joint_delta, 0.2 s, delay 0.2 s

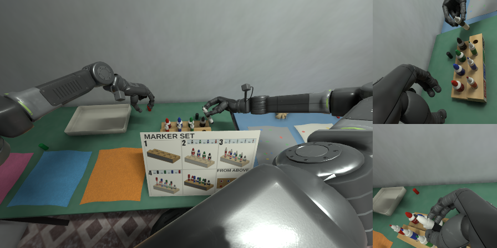R joints 40 89 -78 103 15 18 136, 407 -354 181, 20 87 -45, 94 -30 -16, 14, tips 15 32 124, 24 60 125, 7 61 126, -10 43 56, -22 42 51. L joints 91 4 -103 59 121 -48 -39, 532 -106 224, 0 0 -100, -14 99 0, 30, tips 15 -24 124, 24 -70 126, 7 -69 126, -10 -40 66, -21 -39 59. Torso joints 391. Base. Head -30 52. Camera 57 -41 676, 53 -31 -79, -50 -87 0

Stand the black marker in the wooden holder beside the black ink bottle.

R428491477490800675243486t501513496i499494498m499493497r500500500l500500500 L501500500500500499500501t500500500r500500500l500500500 T499 B500500500
